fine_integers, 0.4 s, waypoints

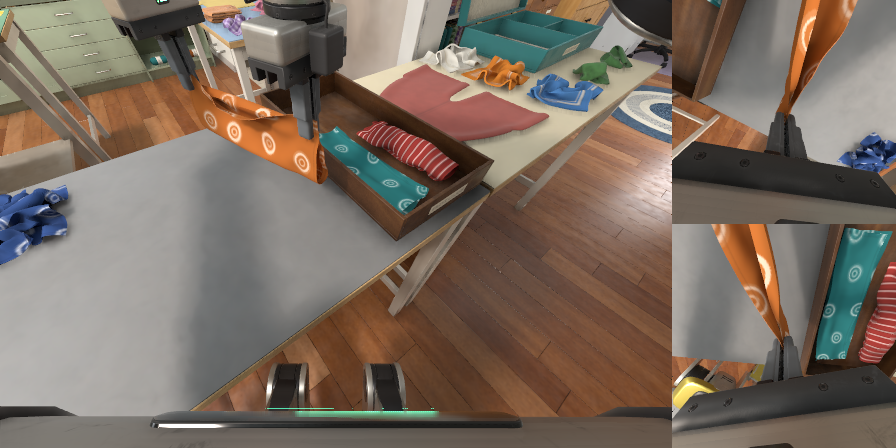R 421 38 169, 0 0 -100, 83 -56 0, 3. L 569 257 169, 0 0 -100, -83 56 0, 3. Base. Head 0 53. Camera 115 0 351, 61 0 -80, 0 -100 0
42125,3782,16928,-27737,-14729,-34,278,56926,25704,16893,-14761,27699,-18,281,0,0,0,9,9205

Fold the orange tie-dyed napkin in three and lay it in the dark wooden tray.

42119,3884,16929,-27751,-14731,-26,542,56894,25748,16925,-14749,27686,-44,516,-1,-3,-2008,5,9201
